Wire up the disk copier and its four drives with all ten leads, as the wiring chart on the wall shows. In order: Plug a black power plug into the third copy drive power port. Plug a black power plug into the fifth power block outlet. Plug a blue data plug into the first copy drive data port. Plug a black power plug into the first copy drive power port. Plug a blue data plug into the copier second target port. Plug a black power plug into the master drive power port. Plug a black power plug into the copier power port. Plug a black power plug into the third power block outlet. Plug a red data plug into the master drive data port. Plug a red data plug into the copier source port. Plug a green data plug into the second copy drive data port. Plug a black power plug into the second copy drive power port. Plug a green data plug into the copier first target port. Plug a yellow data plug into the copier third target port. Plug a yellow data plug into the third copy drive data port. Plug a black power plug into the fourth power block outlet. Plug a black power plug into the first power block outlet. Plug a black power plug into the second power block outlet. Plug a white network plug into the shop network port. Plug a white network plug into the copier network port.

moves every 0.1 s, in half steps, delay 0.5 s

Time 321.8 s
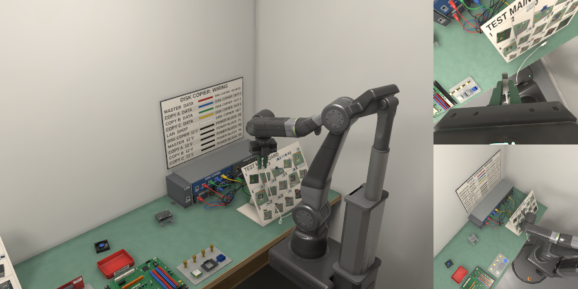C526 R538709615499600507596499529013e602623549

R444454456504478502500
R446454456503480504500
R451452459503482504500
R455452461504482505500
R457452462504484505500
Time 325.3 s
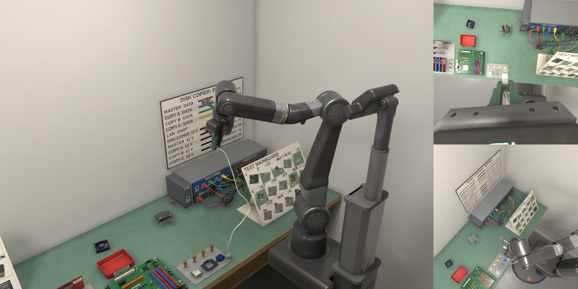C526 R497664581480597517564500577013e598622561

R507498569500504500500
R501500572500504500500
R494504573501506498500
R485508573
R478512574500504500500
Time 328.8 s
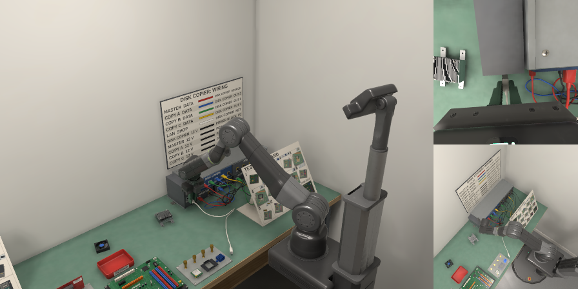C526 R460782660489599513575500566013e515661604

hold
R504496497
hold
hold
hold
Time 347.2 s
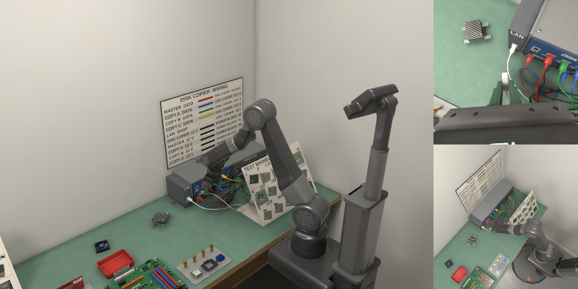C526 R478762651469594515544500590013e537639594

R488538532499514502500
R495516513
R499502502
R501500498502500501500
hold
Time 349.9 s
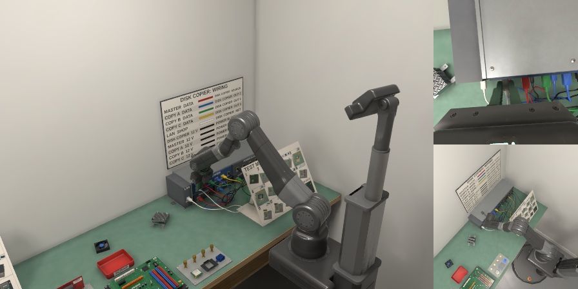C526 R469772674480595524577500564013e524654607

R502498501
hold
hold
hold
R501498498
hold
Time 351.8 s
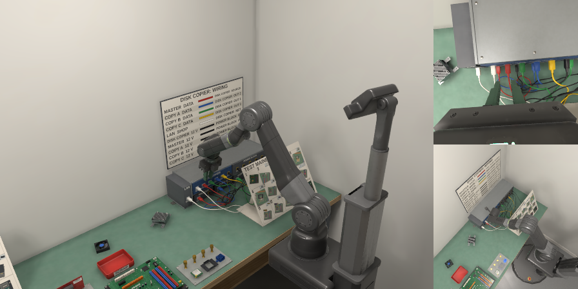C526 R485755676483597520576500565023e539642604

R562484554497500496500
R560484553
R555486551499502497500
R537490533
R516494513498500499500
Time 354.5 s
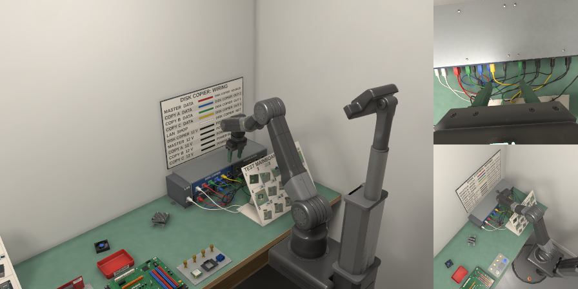C526 R521748708488598514576500564060e553647622

R548542560
R526550549505500503500
R508552538505500503500
R501534521
R499516506
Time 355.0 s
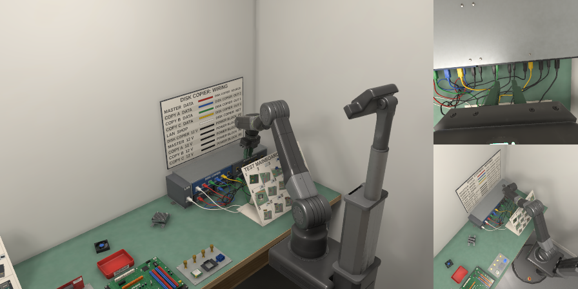C526 R539754725486598515576501565025e560656635

R497502501504500502500
R498502499
hold
hold
hold
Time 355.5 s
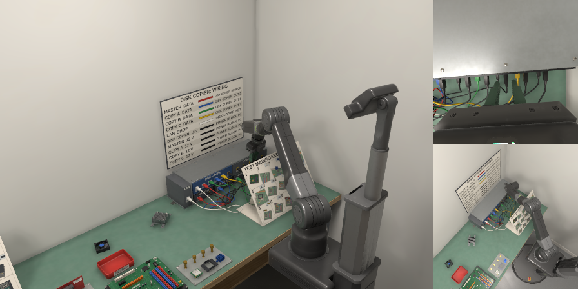C526 R544766736485597517576500565025e561665643

hold
hold
R499496497
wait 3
R497508496
R496520498502500501500
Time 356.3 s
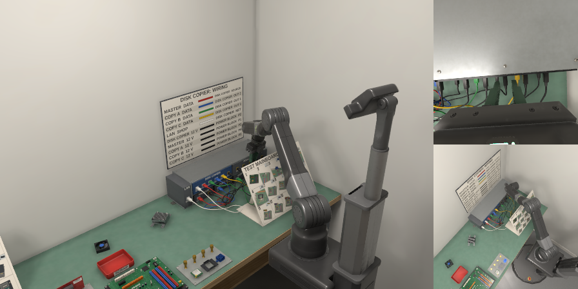C526 R544767736484597519576500565025e561665644

R496526500504500502500
R496522500504502502500
R496514498504502502500
R499506497
hold
hold
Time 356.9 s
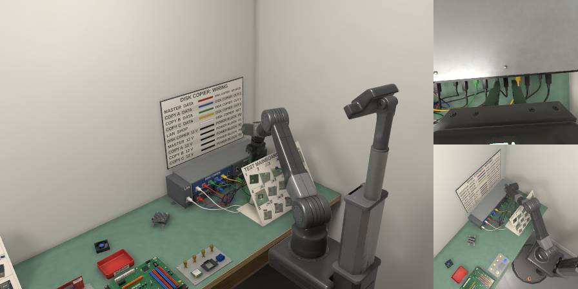C526 R543771736483597520576500565025e560667645

R499498497500500500475
hold
hold
hold
hold
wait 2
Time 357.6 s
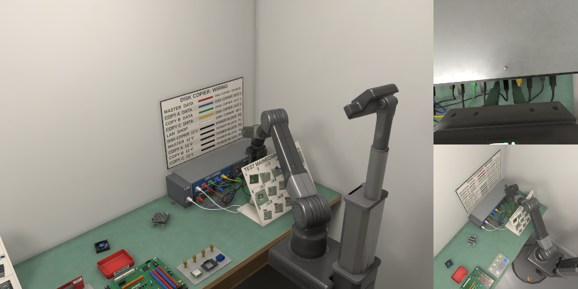C526 R543773736483596521577500564025e560667645

hold
R500498496496500498500
R500496496494500495500
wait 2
R496498498
R495498502
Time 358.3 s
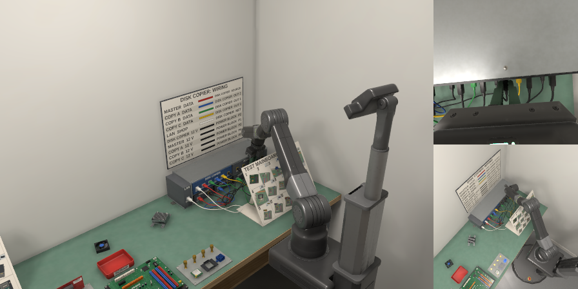C526 R543773736484597520577500564010e560668645

R490498506
R488498510
R488498510
R487498511
R487500511504500502500
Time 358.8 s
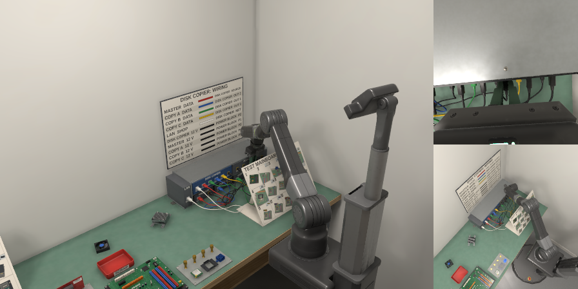C526 R543773736486597518577499564010e559669646

hold
hold
R495500502
R501500494
R502500492
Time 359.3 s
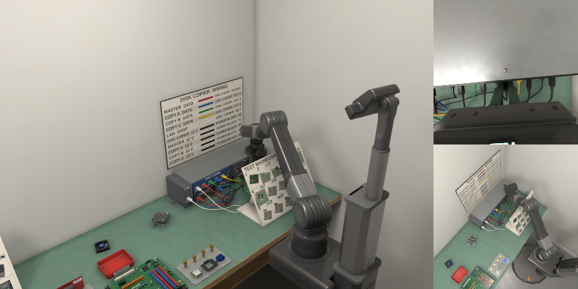C526 R543773737487598516577500564010e559670647

R502498492
hold
hold
R498498495497498501510
R497498496
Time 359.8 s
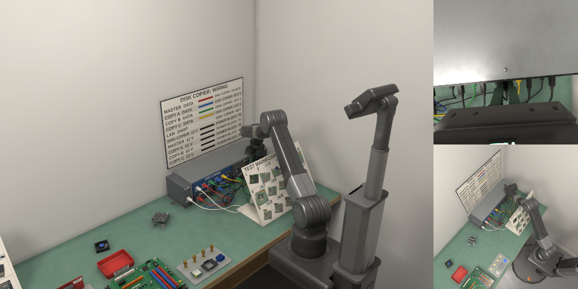C526 R543773737486597519577499564010e559668646

R497498496500500500500
hold
hold
hold
hold
hold
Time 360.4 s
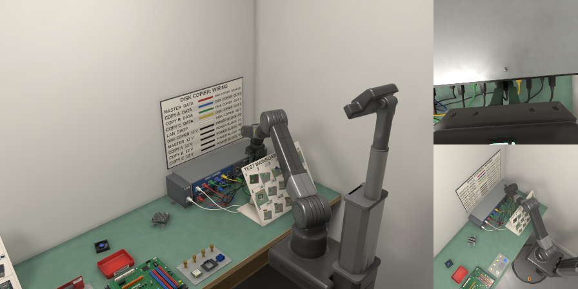C526 R543773737485597518577500564010e559668646

hold
hold
R505462489498500499500
R511424479498498499540
R508402463499498497500
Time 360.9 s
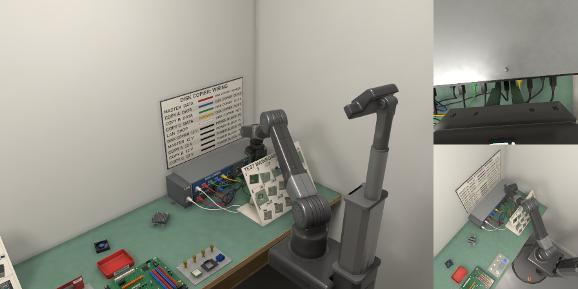C526 R542773736485597518577500564020e559668646

R501402451496500495500
R495402444496500495500
R496402442496500495500
R494402441495500497500
R494404441495500497500
R495410444496500495500
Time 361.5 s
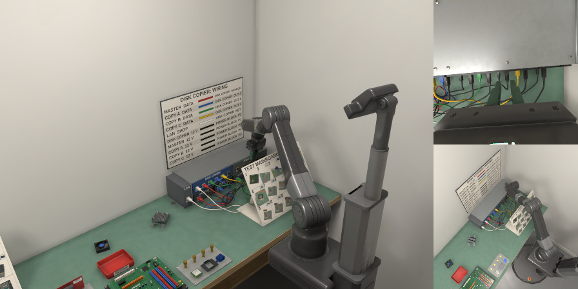C526 R544757731487598517576499565020e561657636

R494420450496500495500
R496448469
R498476486
R498492495498500499500
hold
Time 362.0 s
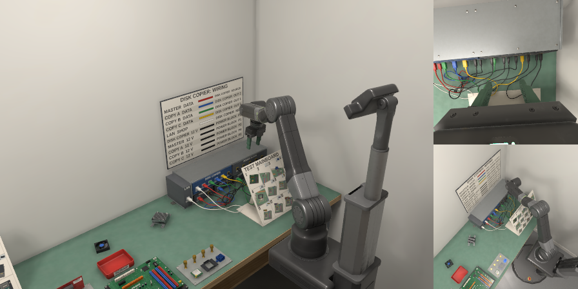C526 R542728714490599513576499565060e564642620

hold
R502498496
hold
hold
hold
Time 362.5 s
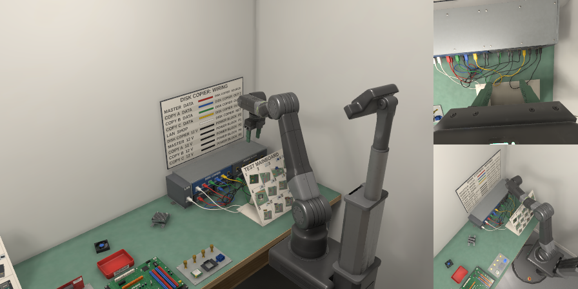C526 R542721710492599511576499565060e564639616

hold
hold
hold
hold
hold
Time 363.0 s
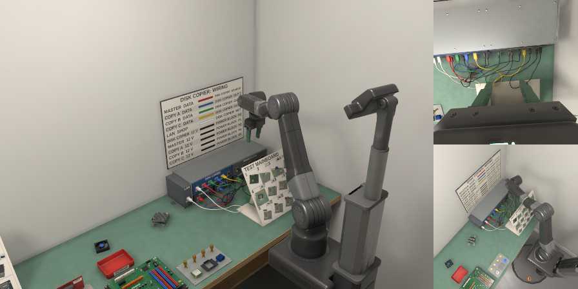C526 R542721710492599511576499565060e564639616

hold
hold
hold
hold
hold
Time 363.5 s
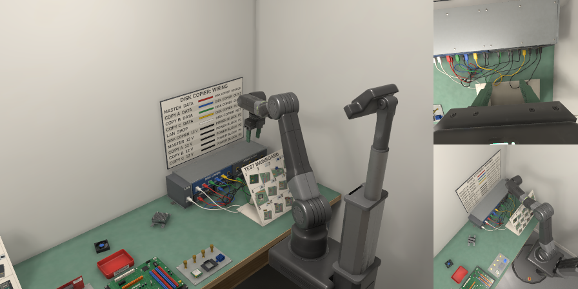C526 R542721710492599511576499565060e564639616

done
